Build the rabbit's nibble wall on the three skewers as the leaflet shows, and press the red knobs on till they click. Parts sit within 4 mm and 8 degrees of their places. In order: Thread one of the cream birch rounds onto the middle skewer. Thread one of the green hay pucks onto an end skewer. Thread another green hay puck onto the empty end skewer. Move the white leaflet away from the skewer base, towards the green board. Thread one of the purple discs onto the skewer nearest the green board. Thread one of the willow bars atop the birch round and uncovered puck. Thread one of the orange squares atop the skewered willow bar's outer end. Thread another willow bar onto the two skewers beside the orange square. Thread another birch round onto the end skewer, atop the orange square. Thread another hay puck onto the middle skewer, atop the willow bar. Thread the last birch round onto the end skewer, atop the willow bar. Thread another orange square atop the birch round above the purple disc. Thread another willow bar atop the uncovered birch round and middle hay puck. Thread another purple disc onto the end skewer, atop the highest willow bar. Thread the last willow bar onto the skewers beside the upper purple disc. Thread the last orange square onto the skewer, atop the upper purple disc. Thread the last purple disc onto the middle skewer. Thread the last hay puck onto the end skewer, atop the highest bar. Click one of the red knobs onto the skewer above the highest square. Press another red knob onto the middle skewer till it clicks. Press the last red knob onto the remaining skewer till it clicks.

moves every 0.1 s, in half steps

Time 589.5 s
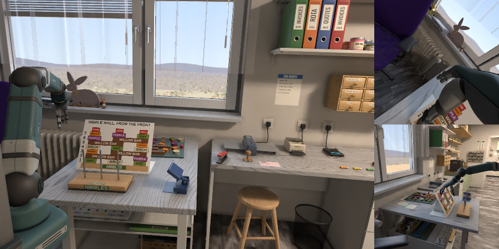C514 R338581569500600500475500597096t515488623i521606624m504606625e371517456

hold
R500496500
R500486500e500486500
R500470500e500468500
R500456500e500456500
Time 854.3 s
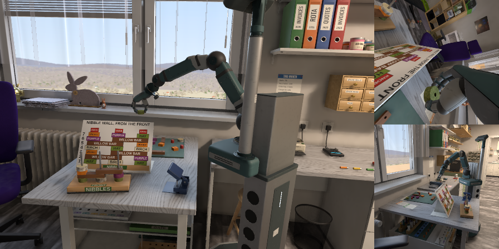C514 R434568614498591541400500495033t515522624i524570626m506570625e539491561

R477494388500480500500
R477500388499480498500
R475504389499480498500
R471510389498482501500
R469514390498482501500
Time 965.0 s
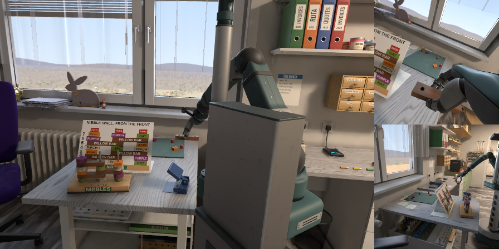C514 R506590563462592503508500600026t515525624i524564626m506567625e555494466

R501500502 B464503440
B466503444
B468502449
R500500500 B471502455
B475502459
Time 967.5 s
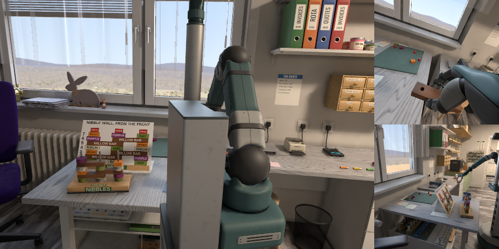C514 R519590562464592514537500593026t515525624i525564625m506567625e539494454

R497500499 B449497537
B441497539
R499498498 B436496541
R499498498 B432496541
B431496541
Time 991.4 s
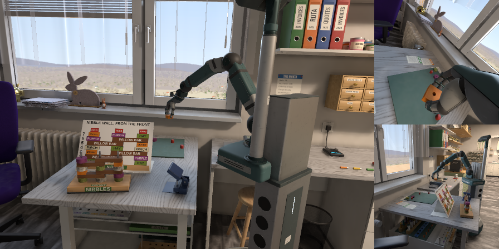C514 R477577639485599492448500586033t515521624i524568625m506569625e559492564

R451450417500484500500
R448460412498484501500
R446466409498482501500
R443474408500480500500
R438482409499480498500
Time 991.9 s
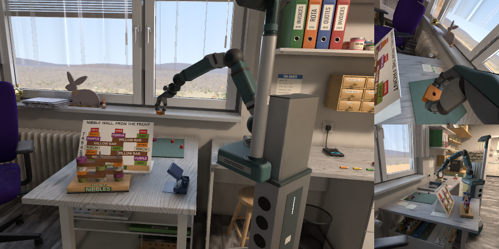C514 R464568617487599489435500576033t515521624i524568625m506569625e559487554

R437488410499480498500
R434492410498480501500
R434498410498482501500
R432502411498482501500
R430508415500480500500
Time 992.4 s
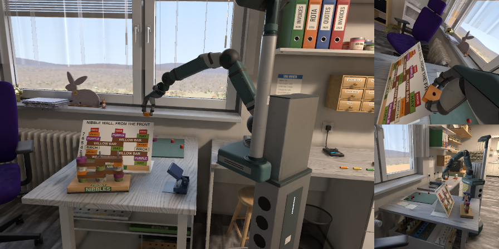C514 R449567597489598487424500565033t515521624i524568625m506569625e554489549

R428512416500480500500
R428516416500482500500
R428518416499484503500
R428520416499484503500
R428522418500484500500
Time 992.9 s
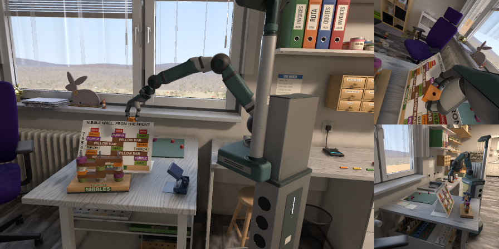C514 R429571574492599485414500551033t515521624i524568625m506569625e542494545

R426524420500484500500
R427526421501484502500
R429530420499486503500
R430530422498486501500
R430534425498488501500
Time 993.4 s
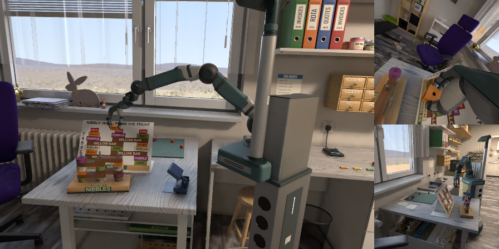C514 R410578554494599484408501538033t515521624i524568625m506569625e528506541

R431536426501488502500
R432540425501488502500
R435542428499488503500
R446544442499492503500
R463540460498494501500
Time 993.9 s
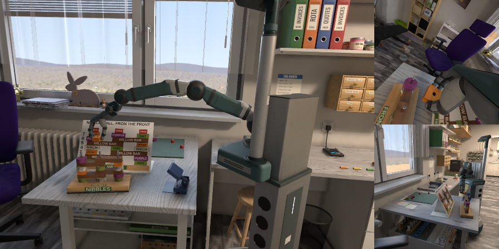C514 R394589538495599483404500529033t515521624i524568625m506569625e514526535

R483524478
hold
R499500498
hold
hold
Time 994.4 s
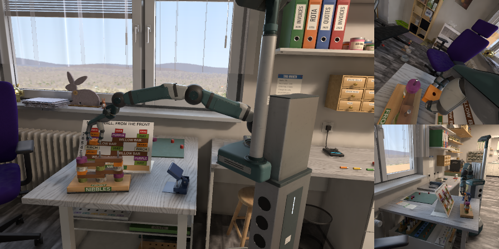C514 R393592536495598483404500529033t515521624i524568625m506569625e512531534

hold
hold
R501498502
R502498503
hold
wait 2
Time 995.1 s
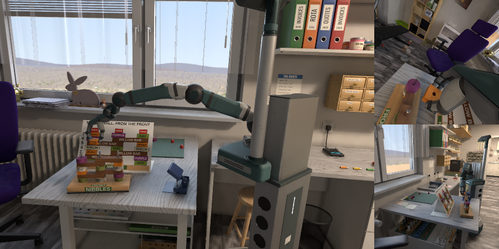C514 R393591536495598483404500529033t515521624i524568625m506569625e512530534

B502500505
B508500519
R499500498 B515500536
R498500497500498500500 B519501543
B519500539
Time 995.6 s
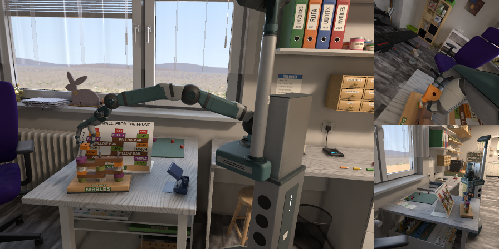C514 R388591515497598483401500517033t515521624i524568625m506569625e508530529

B514500528
R501500502500500500500 B507500510
R501500502 B509500497
R501498502 B519500488
B525499483
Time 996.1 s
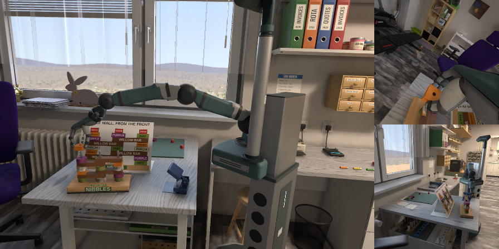C514 R383591514498599483401500513033t515521624i524568625m506569625e502530530

B519499479
Rt500518496i498491498m501492498
hold
hold
hold
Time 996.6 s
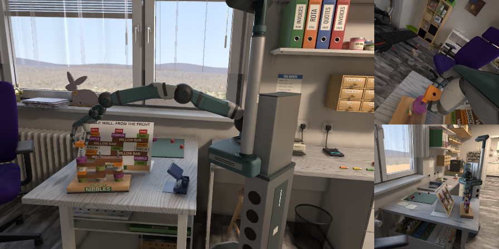C514 R380591524497599483401500517033t514521624i523568625m507570626e499530537

hold
hold
hold
hold
hold
R502502499
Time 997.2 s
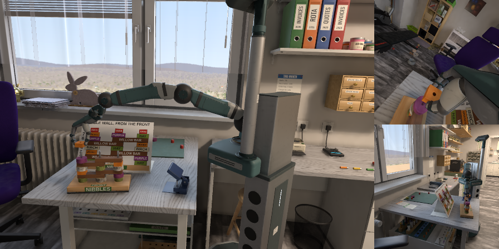C514 R380591524497599483401500517033t514521624i523568625m507570626e499530536

R502506499t503518496m499491497
R503512498
R503514498
R501510497
R500506500
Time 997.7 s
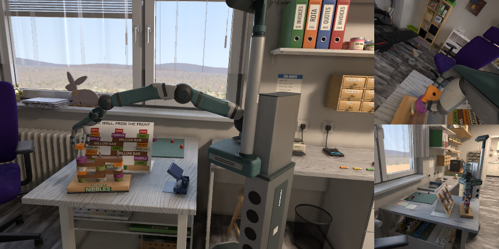C514 R381594523497598483401500517033t515521624i523568625m507569625e499530536

hold
hold
hold
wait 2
R500506500
R498510501
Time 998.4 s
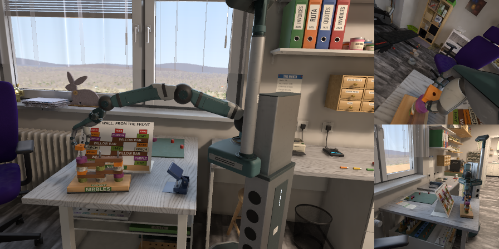C514 R381595523497599483401500517033t515521624i523568625m507569625e499531536

R498514501
R499512503
R501512502
R500510500
R500512500
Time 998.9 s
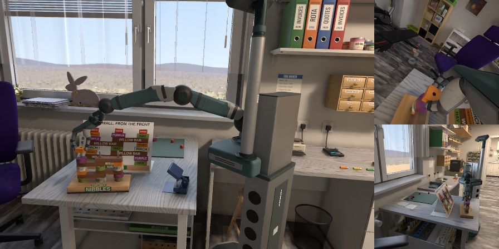C514 R380598523497599483401500517033t515521624i523568625m507569625e498532536

R500514500
hold
hold
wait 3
R502500499
hold
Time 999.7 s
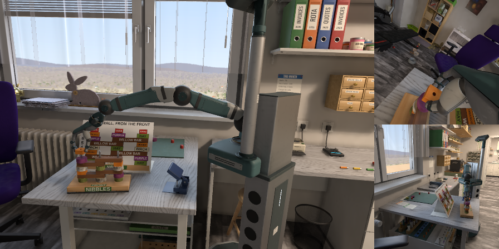C514 R381600523497599483401500517033t515521624i523569626m507569625e498533536

hold
hold
R502512499
R501522497502496499500
R501520497509488499500
R499510496515480497500
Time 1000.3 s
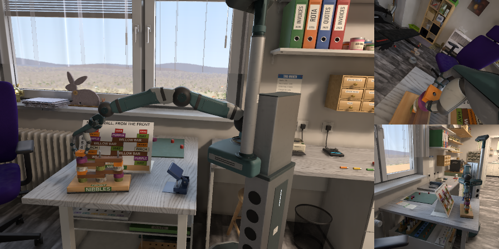C514 R381603523498599486401500513033t515521624i523569626m507570625e497534536

R501504494518476498500
R501504494519474499500
R501504494519474499500
R501504494519474499500
R501504494518474502500
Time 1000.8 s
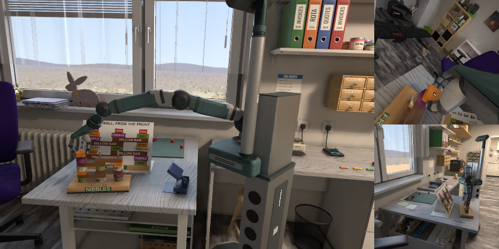C514 R381603523500600502400500491033t515521624i523569625m507570625e496538535

R503504493518474502500
R501504494514478503500
R501506497508486502500
R500506500497504499500
R501506502486518497500
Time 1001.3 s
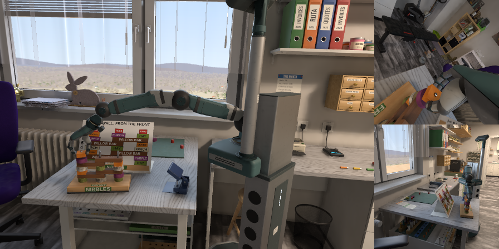C514 R381604523498599511402500478032t514521624i523568625m507570626e496538534

R499506503483524497500
R499504503486520497500
R501506502492514498500
R500506500494508499500
R500506500
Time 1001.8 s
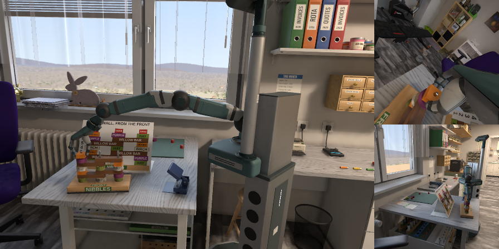C514 R381605523500600500400501493033t514521624i523569626m507570625e496539535

hold
hold
hold
Rt502513498i500493499m499493498
R502498499t501504499i500498499m500498499
Rt500499500i500501500m500501500
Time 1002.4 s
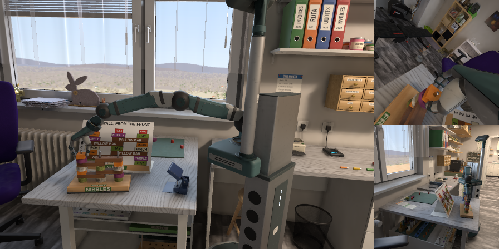C514 R381605523501600500400501493034t514520624i523569626m507570626e496539535

R502496499t500497500i500503500m500503500
R500490500t500495500i500505500m500505500
R500482500t501484499i500519499m500518499
R503468505t501485500i500518500
R509452513500502500500t501490500m500512500
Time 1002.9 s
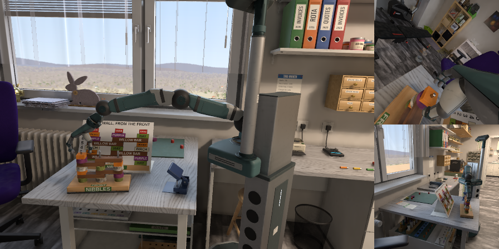C514 R381600523501600500400501493067t515505624i523588626m507588625e497537535

R520434533500504500500i500504500
R531426554500508500500m500501500
R541428571500510500500
R548438578500512500500
R552450583500512500500
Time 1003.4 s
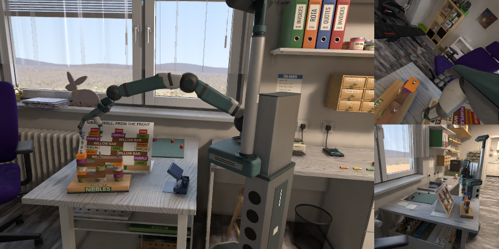C514 R389585537500600500400500500071t515504624i524590625m507590625e505518541

R552456588500514500500
R554460591501514497500
R556464593501514497500
R556468593501516497500
R556472593500516500500
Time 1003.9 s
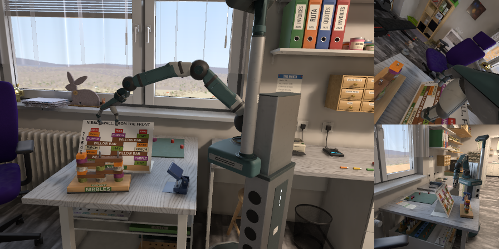C514 R405574562500600500401500515071t515504624i524590625m507590625e518503548

R557474594500516500500
R557476594502516499500
R555478596501518497500
R556480597499518498500
R555482598500518500500
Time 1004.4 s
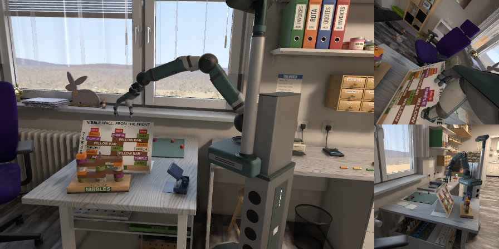C514 R419569585500600500405500530071t515504624i524590625m507590625e529494555

R555482598500518500500
R555486598502518499500
R554486601502518499500
R552490602500520500500
R552490602500520500500
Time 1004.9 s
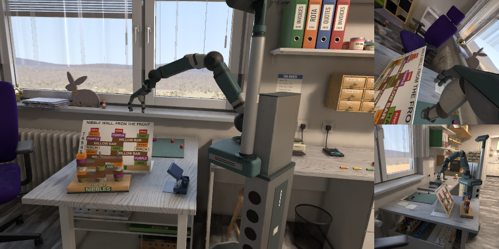C514 R432565610500600500411500546071t515504624i524590625m507590625e536491561

R551492603499520498500
R550492602502518499500
R549496604502518499500
R547498606500518500500
R547500606500520500500
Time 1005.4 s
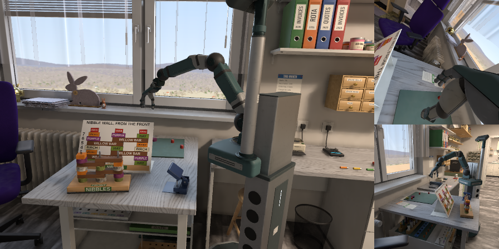C514 R444564636500600499420501560071t515504624i524590625m507590625e539492569

R546502604500518500500
R546504604500518500500
R545506605500518500500
R543510606501516502500
R543512603503516501500
